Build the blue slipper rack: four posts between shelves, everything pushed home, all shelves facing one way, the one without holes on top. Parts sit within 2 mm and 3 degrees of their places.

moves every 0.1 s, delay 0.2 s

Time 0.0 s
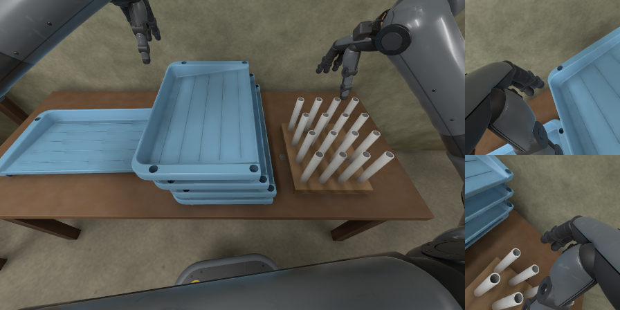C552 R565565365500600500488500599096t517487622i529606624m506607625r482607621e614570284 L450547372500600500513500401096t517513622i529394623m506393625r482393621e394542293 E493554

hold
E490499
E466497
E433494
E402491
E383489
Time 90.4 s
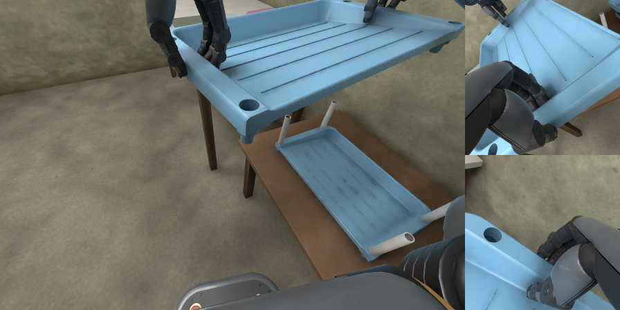C548 R583526387501600500586499551030t516520624i525566625m506567624r486542557e600521304 L486525322501600501415501448030t517474623i526428624m506428624r485429621e401539294 E490550

B566503540
B562502538
B557502535
R501499498 B552502532
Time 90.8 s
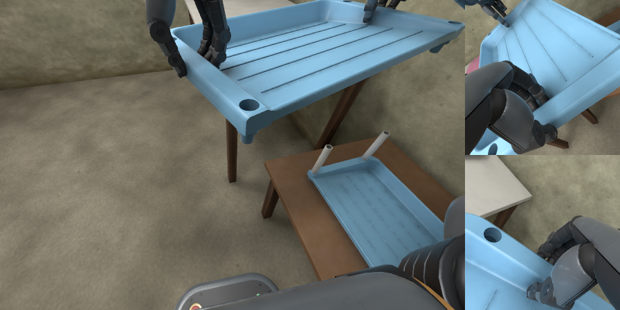C549 R583526387501600500586499551030t516520624i525566625m506567624r486542557e600521304 L486526322501600501415501448030t517474623i526428624m506428624r485429621e401539294 E490550

B546502530
B539501524
B532501518
R502499497t510552474i497468485 B524501514
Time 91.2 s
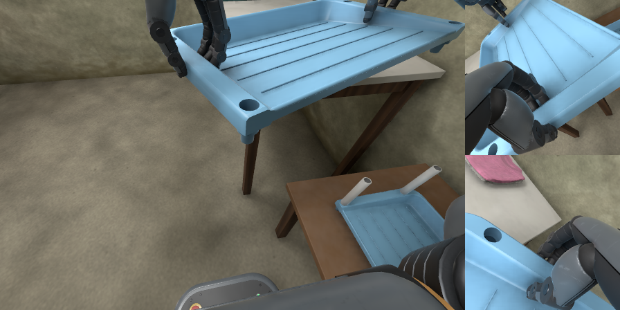C549 R584526387501600500586499551030t516520624i525566625m506567624r486542557e600521303 L486526322501600500415501448030t517474623i526428624m506428624r485429621e401539294 E490550

B516501510
L502499499 B507501504
B502501499
B500501493
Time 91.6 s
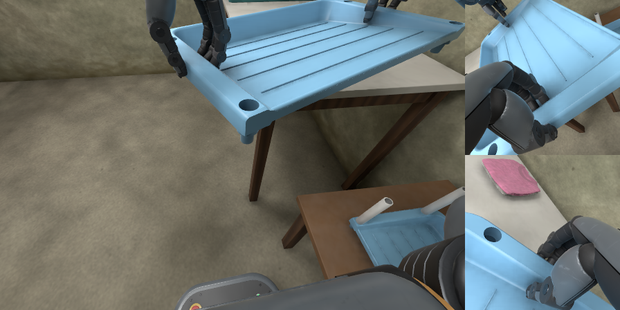C549 R584526387501600500586499551030t517520624i525566625m506567624r486542557e601521303 L486526322501600500415501448030t517474623i526428624m506428624r485429621e401539294 E490550

B500501485
R500501501 B500500476
R502501500 B501500468
B501500460
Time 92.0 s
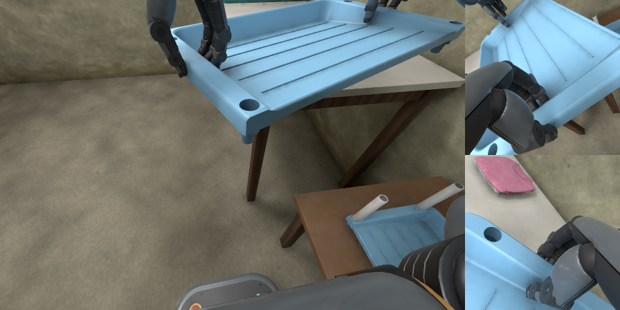C548 R584526387501600500586499551030t517520624i525566625m506567624r486542557e601521304 L486525322501600501415501448030t517474623i526428624m506428624r485429621e401539294 E490550

R502500499500501500500 B501500453
L502500500 B501500447
B501500441
B501500435
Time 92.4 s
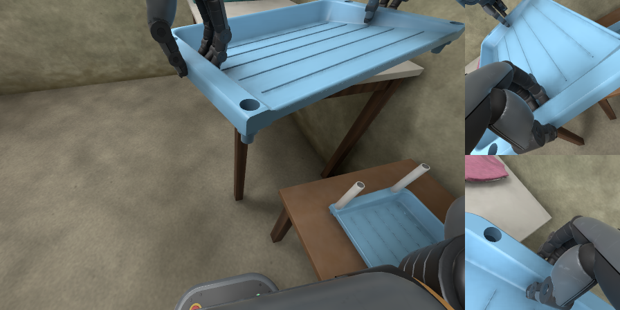C548 R584526387501600500586499551030t517520624i525566625m506567624r486542557e601521303 L486525322501600501415501448030t517474623i526428624m506428624r485429621e401539294 E490550

R501500499 B502500430
B502500425
L501500501 B502500422
B502500419
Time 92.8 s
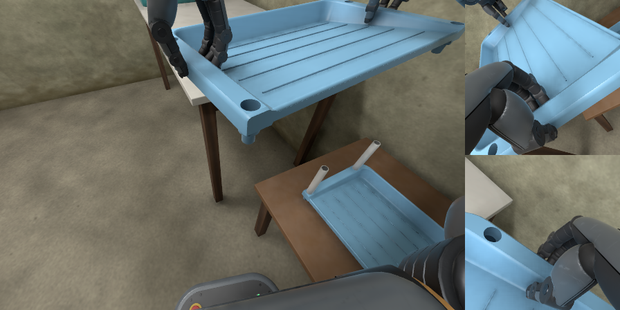C548 R584526387501600500586499551030t517520624i525566625m506567624r486542557e601521303 L487525322501600501415501448030t517474623i526428624m506428624r485429621e401539294 E490550

R501499499 B502500417
L501499500 B502500415
B502500415
B502501415
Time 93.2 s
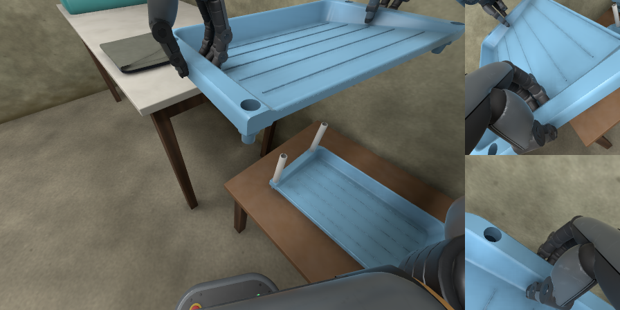C548 R585526387501600500586499551030t517520624i525566625m506567624r486542557e601521303 L487526322501600501415501448030t517474623i526428624m506428624r485429621e401539294 E490550

B502501416
B502501418
B502501421
Lt507451474 B502501425
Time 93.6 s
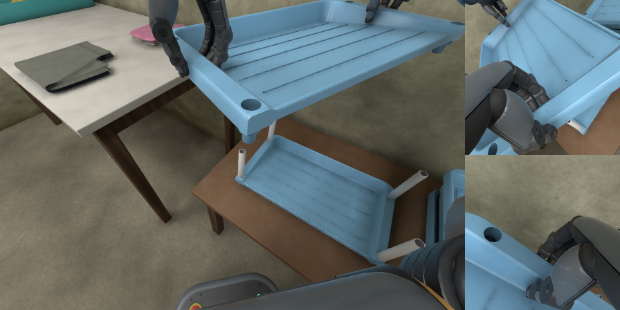C548 R585526387501600500586499551030t517520624i525566625m506567624r486542557e601521303 L487525323501600500415501448030t517474623i526428624m506428624r485429621e401539294 E490550

B502501428
B502501433
B502501439
R498500500 B502501445
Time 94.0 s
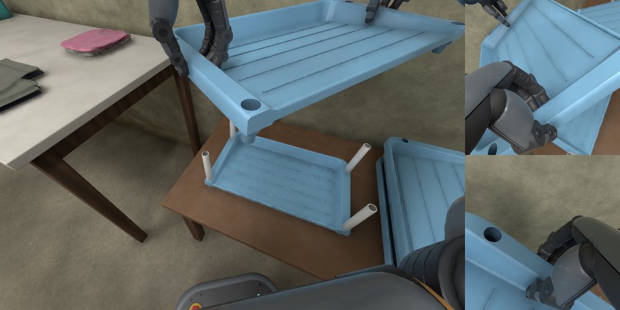C548 R585526387501600500586499551030t517520624i525566625m506567624r486542557e601521303 L487525323501600500415501448030t517474623i526428624m506428624r485429621e401539294 E490550

B502501451
B501501458
B501501466
L500499499 B501501474
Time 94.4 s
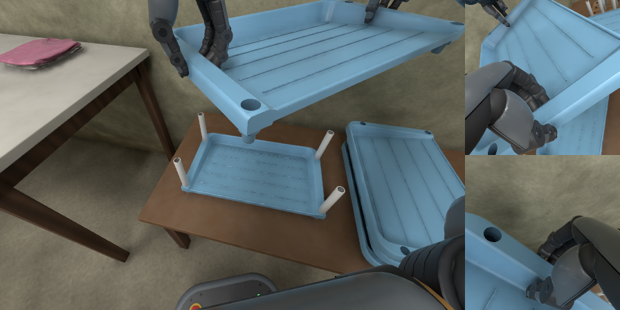C548 R584526387501600500586499551030t517520624i525566625m506567624r486542557e601521303 L487526322501600500415501448030t516474623i526428624m506428624r485429621e401539294 E490550

R498499500 B501501481
L499500500 B501501489
R498499500 L499500500
hold
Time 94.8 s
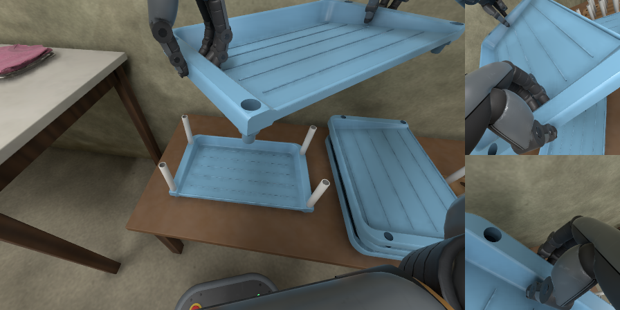C548 R584526387501600500586499551030t517520624i525566625m506567624r486542557e600521304 L487526322501600501415501448030t517474623i526428624m506428624r485429621e401539294 E490550

hold
hold
Rt508552474
hold
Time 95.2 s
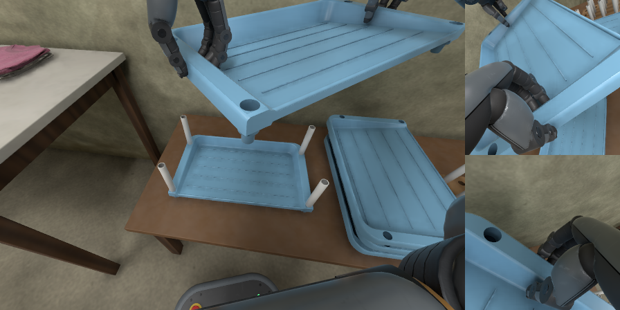C548 R584526387501600500586499551030t516520624i525566625m506567624r486542557e600521304 L486526322501600501415501448030t517474623i526428624m506428624r485429621e401539294 E490550

hold
R495506499500502500500e500498499 L490507507500502500500 B500500500
R489514499500504500500e500498499 L480514515500504500500
R483521499500506500500e498498501 L471521522500506500500
R480525499500507500500e497498502 L467525526500508500500
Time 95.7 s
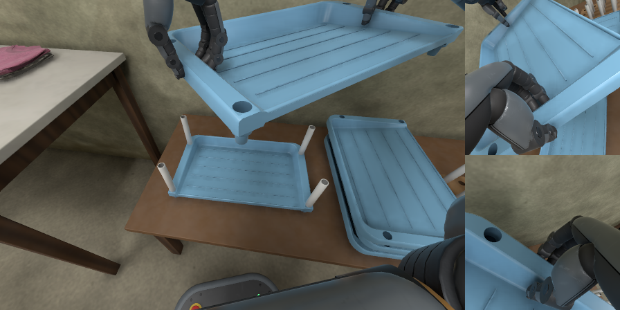C548 R582529387501600500588499548030t516520624i525566625m506567624r486542557e600521304 L482529325501600501413501450030t516474623i526428624m506428624r485429621e399542293 E490550

R480527498500508500500e496498503 L466527527500508500500
R480527496500508500500e495498505 L467527528500508500500
R481528494500509500500e495497504 L467527528500509500500
R481528493500509500500e495496503 L468528529500509500500
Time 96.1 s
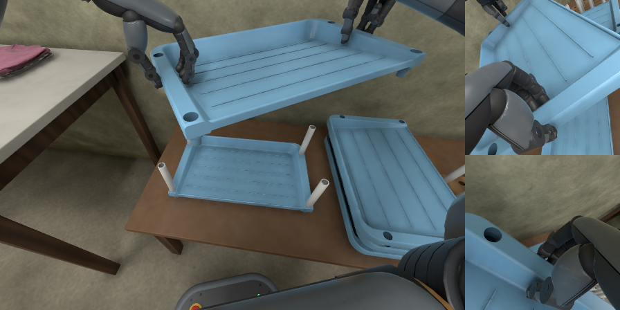C548 R574540386501600500593499538030t516520624i525566625m506567624r486542557e599520305 L468540337501600500408501461030t516475623i526428624m506428624r485429621e394552288 E490550

R483529490500510500500e496497502 L470529530501510500500
R485530487500511500500e496496502 L472530531501511500500
R487531482499512500500e498496500 L475531531500512500500
R490532478499513500500e500497499 L479533532500513500500
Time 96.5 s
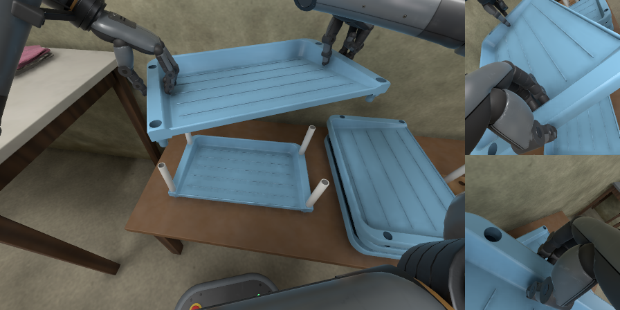C548 R567553383501600500597499523030t516520624i525566625m506567624r486542557e598519305 L455552350501600500403501475030t516474623i526428624m506428624r485429621e393558286 E490550

R494535472500515500500e504499496 L485535532501515500500
R498536467500516500500e507499492 L491536530501515500500
R504536465500515500500e509497489 L500536525501515500500
R508535466499513500500e509493487 L507535520501513500500
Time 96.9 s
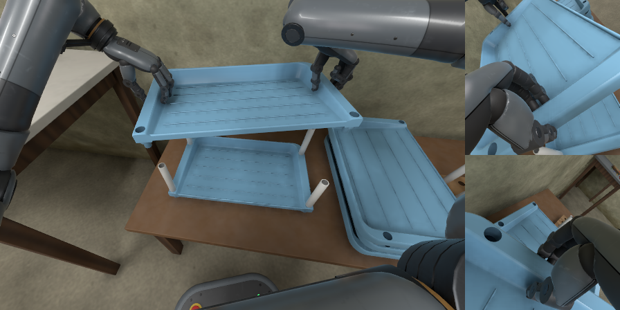C548 R564568371501600500600499502030t516520624i525566625m506567624r486542557e599518303 L448567363501600499400501496030t516474623i526428624m506428624r485428621e399560291 E490550

R509532472499510500500e508497490 L509532512501509500500
R507528481499506500500e506503494 L507528506501506500500
R504517491 L503517503
hold
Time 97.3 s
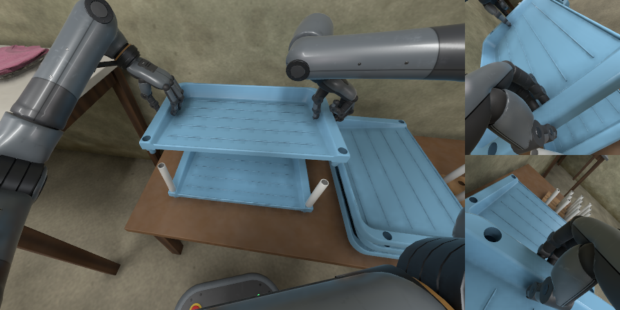C548 R567582360501600499599499487030t516520624i525566625m506566624r486542557e603517299 L451582369501600500401501512029t516474623i526428624m506428624r485428621e406563295 E490550

hold
hold
R501507499501500500500 L500506499
R501516498502500500500 L500514498502500500500
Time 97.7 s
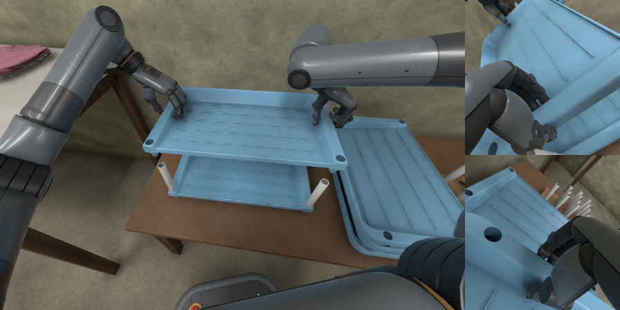C548 R568583359501600499599499487030t517520624i525566625m506566624r486542557e603517299 L451583369501600500401501512029t516474623i526428624m506428624r485428621e406563295 E490550

R501519497502500500500 L500518498
R501518498 L500517499
R501512499 L500512499501500500500
R501506500 L500506499
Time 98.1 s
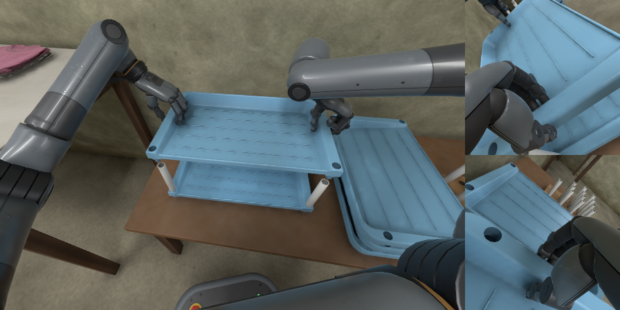C548 R568591358500600502599500486030t516520624i525566625m506566624r486542557e604519299 L451590369501600502401501513029t516474623i526428624m506428624r485428621e405567293 E490550

R500501500
R500500499
L499499500
Lt509452473m500516494
